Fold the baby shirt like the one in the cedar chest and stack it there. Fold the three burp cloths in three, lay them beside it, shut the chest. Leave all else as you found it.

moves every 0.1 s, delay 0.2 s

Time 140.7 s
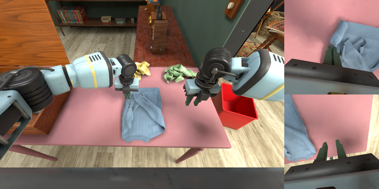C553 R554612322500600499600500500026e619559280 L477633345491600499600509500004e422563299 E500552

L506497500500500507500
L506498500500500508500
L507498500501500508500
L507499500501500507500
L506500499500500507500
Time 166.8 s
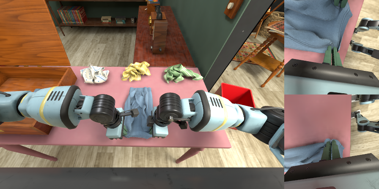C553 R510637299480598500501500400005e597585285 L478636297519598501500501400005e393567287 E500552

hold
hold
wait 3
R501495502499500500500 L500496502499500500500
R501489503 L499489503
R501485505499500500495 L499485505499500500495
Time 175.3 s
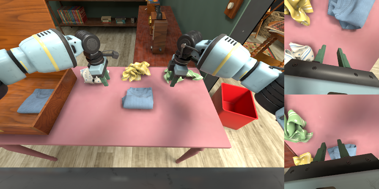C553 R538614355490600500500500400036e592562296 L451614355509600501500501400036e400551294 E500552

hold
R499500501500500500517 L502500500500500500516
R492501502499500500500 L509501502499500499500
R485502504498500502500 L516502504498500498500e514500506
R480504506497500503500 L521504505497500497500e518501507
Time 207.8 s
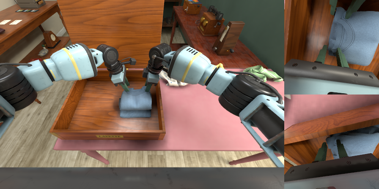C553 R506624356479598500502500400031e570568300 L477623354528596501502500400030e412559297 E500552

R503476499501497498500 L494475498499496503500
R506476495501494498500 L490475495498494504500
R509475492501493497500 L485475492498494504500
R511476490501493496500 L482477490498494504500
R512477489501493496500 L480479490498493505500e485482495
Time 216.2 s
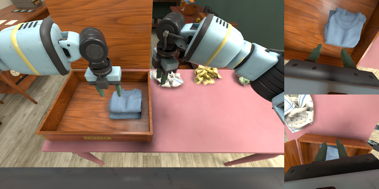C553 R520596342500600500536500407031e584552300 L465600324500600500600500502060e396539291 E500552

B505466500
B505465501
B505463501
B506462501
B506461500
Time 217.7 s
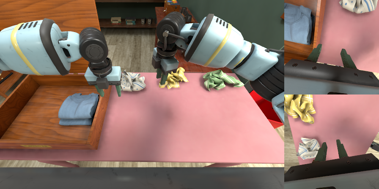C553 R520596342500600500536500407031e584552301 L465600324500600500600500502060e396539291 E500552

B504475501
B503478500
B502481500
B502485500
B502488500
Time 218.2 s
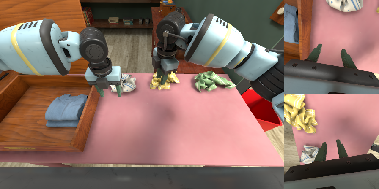C553 R520596342500600500536500407031e583552300 L465600324500600500600500502060e396539291 E500552

R499500500 B501492500
B501495500
hold
hold
hold
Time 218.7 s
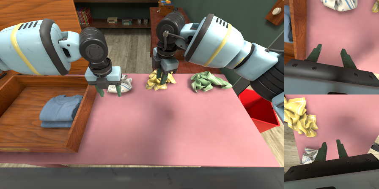C553 R520596342500600500536500407031e584552301 L465600324500600500600500502060e396539291 E500552

B501497500
B503492500
B506485500
B509479500
B511473500
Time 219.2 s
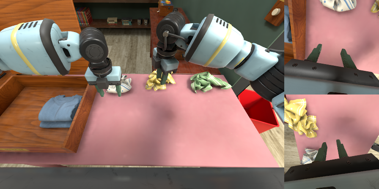C553 R520596342500600500536500407031e584552301 L465600324500600500600500502060e397539292 E500552

B512469500
B513467500
B513467500
B513467500
B513469500
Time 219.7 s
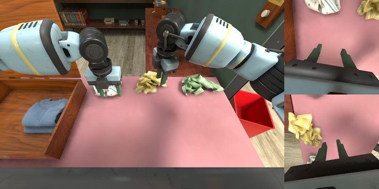C553 R520596342500600500536500407031e582552300 L465600324500600500600500502060e394539291 E500552

B511472500
B509477500
B507483501
B504490500
hold
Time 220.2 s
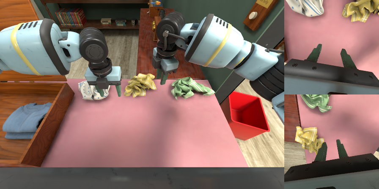C553 R520596342500600500536500407031e583552300 L465600324500600500600500502060e396539291 E500552

hold
R500500499500500500496 L499500500500501500466 B500500500
R506501501500497500500 L503500504500505500500
R514503502500494500500 L509501508500510500500
R517504502500493500500 L510501510500514500500
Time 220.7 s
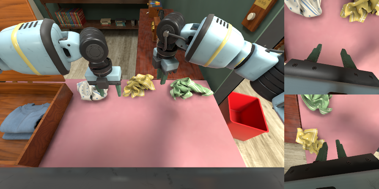C553 R520596342500600500536500407027e584552301 L465600324500600500600500501053e397539292 E500552

R517504502500492500500 L509502510500515500500
R518504502500491500500 L509502510500515500500
R519504502500491500500 L511503511501515500500
R520504502500492500500 L512504512501516500500
R520505502500491500500 L512505511500517500500
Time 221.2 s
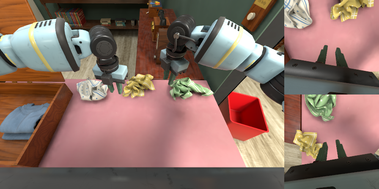C553 R531599343500600500551500414027e592553298 L471601330500600500596500472026e403540295 E500552

R519505502500491500500 L511506511500517500500
R519505503501491500500 L511506512500517500500e515500505
R518504502501491500500 L512506512501518500500
R518504502500492500500 L513506512501518500500
R517504502500493500500 L512508512500518500500
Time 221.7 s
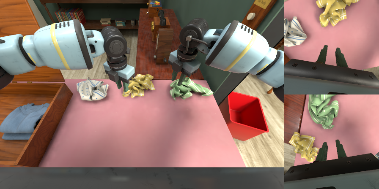C553 R541601345500600500565500424027e599554295 L477604337500600500582500443026e411542298 E500552

R514503502500494500500 L512508512500518500500
R508501501500496500500 L513509511501518500500
R503500500 L513509511501518500500
L512509511500517500500
L512510511500517500500
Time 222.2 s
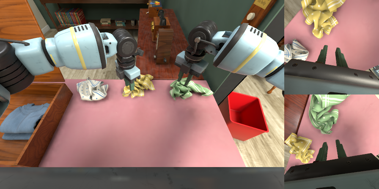C553 R547603345500600500572500430027e603554293 L483608342500600500561500421026e419545300 E500552

L512512511501517500500
L512513511501517500500
L512515510500516500500
L512515509500516500500
L511516509500515500500
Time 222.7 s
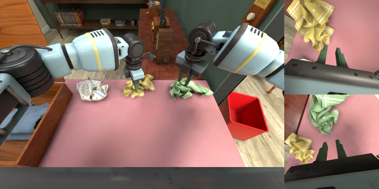C553 R547603345500600500572500430027e603554293 L490615348500600500532500405026e429549302 E500552

L510516509501515500500e518507500
L510516508501514500500e517506499
L509514507501512499500
L506509504500507500500
hold
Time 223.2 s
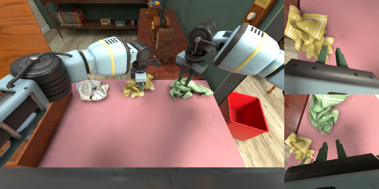C553 R547602345500600500572500430027e603554293 L495623353500600500505500400026e439554301 E500552

hold
hold
L501504502
L502508503
L502512502
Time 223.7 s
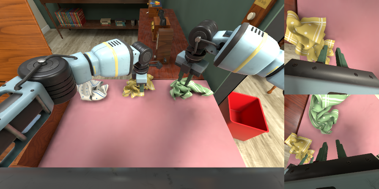C553 R547602345500600500572500430027e603554293 L496625354500600500501500400026e442555301 E500552

L501513501
L500514500
L500513500
L500513500
L500512500
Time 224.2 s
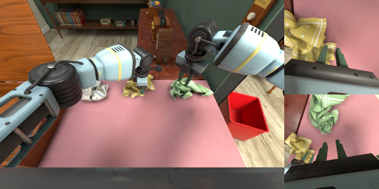C553 R547602345500600500572500430027e603554293 L497632354500600500501500400026e446560300 E500552

L501509500
L500507500
L500506500
L500505500
hold
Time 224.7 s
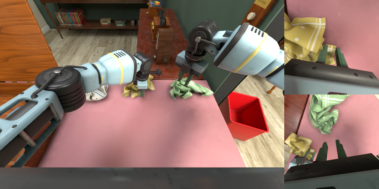C553 R547602345500600500572500430027e603554293 L497637354500600500501500400026e447563299 E500552

hold
hold
L500501500
L500502500
hold
hold
L500502500500500499494
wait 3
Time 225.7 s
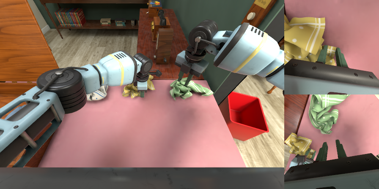C553 R547602345500600500572500430027e603554293 L497637355500600500501500400024e447563299 E500552

L499502500500500500496
hold
hold
hold
L500502500499500501495
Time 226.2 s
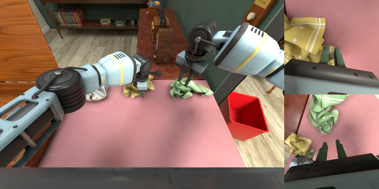C553 R547602345500600500572500430027e603554293 L497637355500600500501500400017e447563299 E500552

hold
L500502499500500500500
hold
L500502499500500500497
hold
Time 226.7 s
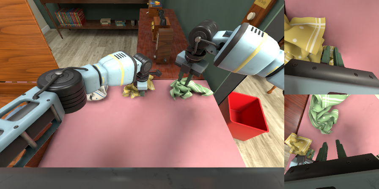C553 R547602345500600500572500430027e603554293 L497637355500600500501500400012e447563299 E500552

hold
hold
L500502500499500500497
hold
L500502499500500500507
hold
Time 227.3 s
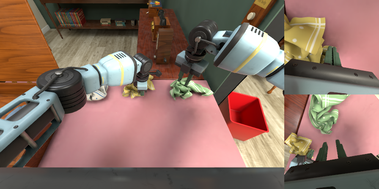C553 R547602345500600500572500430027e603554293 L497637355500600500501500400000e448563299 E500552

hold
L500502500500500500495
hold
hold
hold
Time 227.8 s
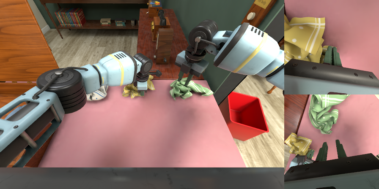C553 R547602345500600500572500430027e603554293 L497637355500600500501500400000e447563299 E500552

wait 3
R498502501500502500500 L499493494500502499500
R497503501500505500500 L498486487500504499500
R495504501500506500500 L497485485500506500500e480487504
R495504501500506500500 L497491484499509500500e484489503
R496504501500507500500 L495494484499511500500
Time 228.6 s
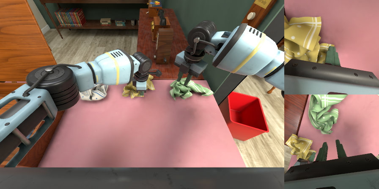C553 R546603345500600500568500427027e602555293 L497634351500600501497501400000e442561300 E500552

R496505501499507500500 L493496483500511500500
R495504501500507500500 L492495483500511500500
R495504501500508500500 L490497483500512500500
R495504501500508500500 L490498485500512500500
R495505502500508500500 L489499487500512500500
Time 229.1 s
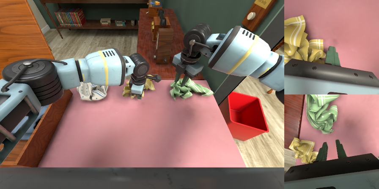C553 R543605346500600500557500418027e600556294 L493630341500600500475500403000e430557301 E500552

R495505502500507500500 L489500489499512501500
R495504501500507500500 L489501490500512501500
R495504501500508500500 L489500490500512500500
R495505501500508500500 L488500490500512500500
R495504501500507500500 L489500491500512500500
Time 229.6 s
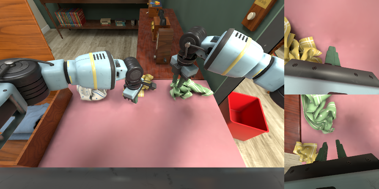C553 R541607347500600500546500411027e598557295 L488630335500600500456500410000e423556300 E500552

R495504501500507500500 L489500492500511500500
R495504502500507500500 L489500494500510500500
R496504501500506500500 L489500494500510500500e489495498
R496504501500506500500 L489500495500510500500
R496504501500506500500 L491500496500509500500
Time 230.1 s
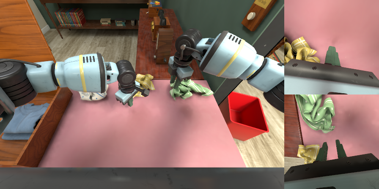C553 R538610347500600500533500406027e595558296 L481630331500600500438500422000e415556298 E500552

L494501498499505500500
hold
L500500500
hold
L501499500500499500530
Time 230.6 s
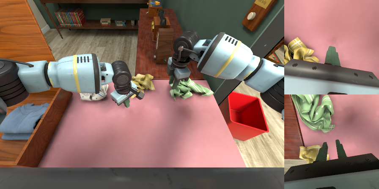C553 R537611348500600500527500404027e594559296 L478630329500600500430500428000e412554297 E500552

L504495505500495500500
L507490511500490500500
L509489514500487500500
L510491516500485500500
L512493517500485500500
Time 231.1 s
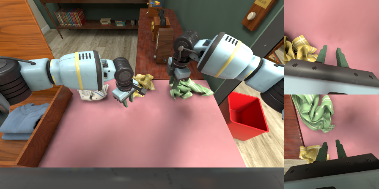C553 R537611348500600500527500404027e594559296 L481627333500600500440500420030e415553299 E500552

L512494518500484500500
L513496518500484500500
L513498519500483500500
L513501519500483500500
L513504519500484500500e526501502
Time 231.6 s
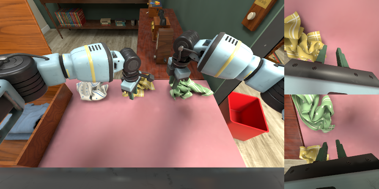C553 R537611348500600500527500404027e594559296 L487624342500600500463500407030e423553300 E500552

L514508519500485500500
L514511519501485500500
L513514517500486500500
L511512516500488500500
L507508509501493500500
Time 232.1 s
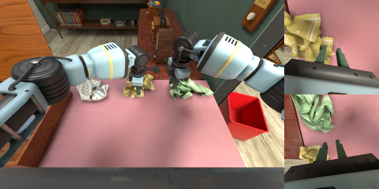C553 R537611348500600500527500404027e594559296 L494628352500600500492500400030e437556301 E500552

hold
hold
L499500501500500500500
hold
hold
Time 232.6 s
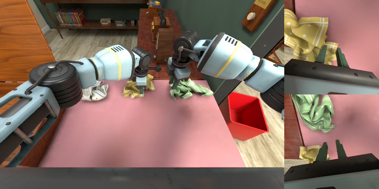C553 R537611348500600500527500404027e594559296 L496631356500600500501500400030e446559300 E500552

hold
hold
L501503500500500500497
L501506500
L501508500
L501508501
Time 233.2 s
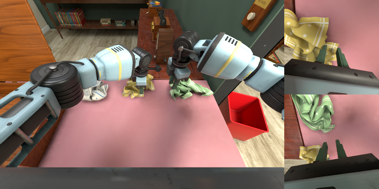C553 R537611348500600500527500404027e594559296 L496632356500600500501500400030e446559300 E500552

L501508501500500500497
L500508500500500500497
L500508500
L500508500
hold
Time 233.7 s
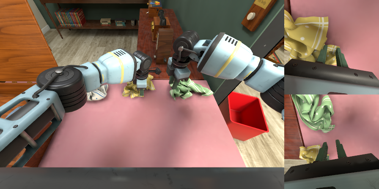C553 R537611348500600500527500404027e594559296 L496636356500600500501500400027e448562299 E500552

hold
hold
hold
L501503500
L501504500
L500504499
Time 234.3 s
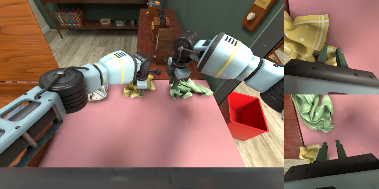C553 R537611348500600500527500404027e594559296 L497637357500600500501500400027e449563299 E500552

L500504499
hold
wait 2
L500504499499500500495
hold
hold
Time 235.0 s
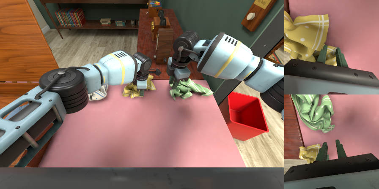C553 R537611348500600500527500404027e594559296 L497637357500600501501501400025e449563299 E500552

hold
L500504499499500499496
hold
L500504498
hold
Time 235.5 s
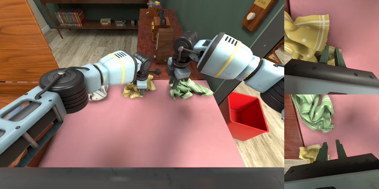C553 R537611348500600500527500404027e594559296 L497637357500600501501501400018e449563299 E500552

L500504498499500500496
hold
hold
hold
L500504498499500500496
hold
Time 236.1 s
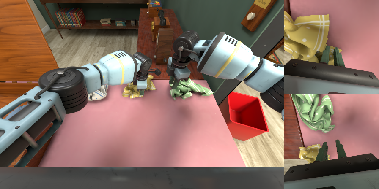C553 R537611348500600500527500404027e594559296 L497637357500600501501501400015e449563299 E500552

hold
hold
L500503498498500500497
hold
L500504498499500500503
hold
